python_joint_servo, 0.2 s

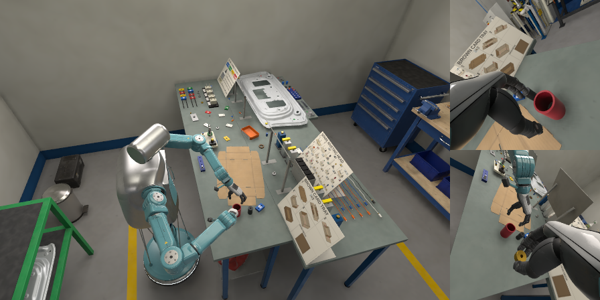R joints 63 83 -54 114 104 -62 -25, 413 -336 248, -1 0 -100, 62 78 0, 18, tips 15 29 124, 24 63 125, 6 62 125. L joints 81 2 -95 76 49 -55 52, 512 -111 119, 1 0 -100, -82 58 -1, 67, tips 15 -6 125, 24 -88 126, 6 -88 126. Torso joints 383. Base. Camera 201 -1016 1466, 18 70 -69, 97 -25 0
right.servo_j([1.104, 1.452, -0.949, 1.986, 1.808, -1.083, -0.434])
right.gripper.move(0.018)
right.move_thumb(0.015, 0.029, 0.124)
right.move_index(0.024, 0.063, 0.125)
right.move_middle(0.006, 0.062, 0.125)
left.servo_j([1.409, 0.034, -1.655, 1.333, 0.859, -0.966, 0.899])
left.gripper.move(0.067)
left.move_thumb(0.015, -0.006, 0.125)
left.move_index(0.024, -0.088, 0.126)
left.move_middle(0.006, -0.088, 0.126)
torso.move(0.383)
base.move(0.000, 0.000, 0.000)

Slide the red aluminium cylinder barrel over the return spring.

right.servo_j([1.106, 1.453, -0.948, 1.988, 1.810, -1.085, -0.431])
right.gripper.move(0.003)
right.move_thumb(0.016, 0.037, 0.122)
right.move_index(0.024, 0.058, 0.124)
right.move_middle(0.006, 0.058, 0.124)
left.servo_j([1.378, -0.044, -1.615, 1.235, 0.858, -0.960, 0.823])
left.move_index(0.024, -0.087, 0.126)
torso.move(0.381)
